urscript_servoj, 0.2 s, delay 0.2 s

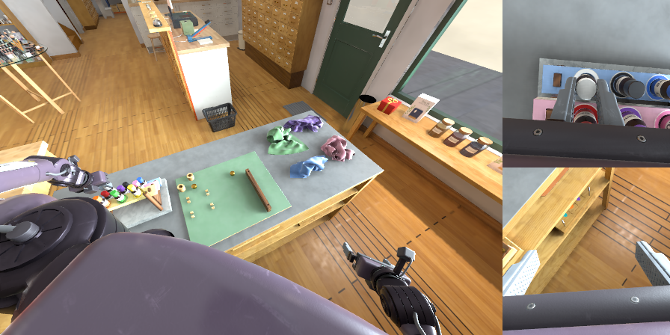R joints -46 19 7 135 -13 -49 28, 369 -259 193, 64 0 -77, 1 -100 0, 110. L joints 82 104 -130 66 -24 11 114, 207 792 145, 25 28 -93, 76 -65 0, 22. Torso joints 891. Base. Camera 120 34 795, 56 25 -79, 41 -91 0
servoj([-0.7942, 0.3278, 0.1251, 2.3626, -0.2312, -0.8518, 0.4871]) # right
rq_move(0) # right
servoj([1.4339, 1.8166, -2.2655, 1.1514, -0.4238, 0.1962, 1.9957]) # left
rq_move(205) # left
set_torso([0.891])
set_base([0.000, 0.000, 0.0000])

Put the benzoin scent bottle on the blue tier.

servoj([-0.7939, 0.3280, 0.1239, 2.3627, -0.2294, -0.8525, 0.4859]) # right
servoj([1.4355, 1.8121, -2.2757, 1.1486, -0.4161, 0.1979, 2.0012]) # left
rq_move(255) # left
set_base([0.000, 0.000, 0.0002])
